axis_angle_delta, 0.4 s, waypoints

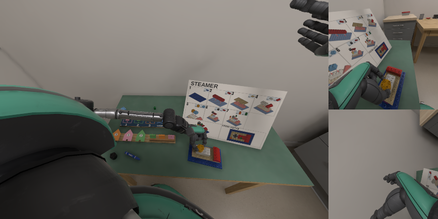R 553 -37 534, 58 80 15, 80 -53 -28, 96, tips 15 -12 123, 21 106 124, 4 106 125, -13 107 122, -28 104 102. L 366 47 76, -22 -44 -87, -90 44 0, 15, tips 16 -26 124, 16 -67 125, 7 -45 63, -10 -43 56, -22 -42 51. Base. Head 34 44. Camera 97 46 578, 55 40 -73, 56 -83 -4

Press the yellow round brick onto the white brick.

right position: 0.0 0.0 0.0
left position: 0.1 -0.1 -0.5; rotation: 0.21 0.84 -0.51 0.1; gripper: 0.0; thumb: 0.0 -2.1 -0.6; index: 0.3 2.3 -0.7; middle: 0.0 0.0 0.0; ring: 0.0 0.1 -0.1; little: 0.0 0.0 0.0
base: 0.0 0.0 0.0
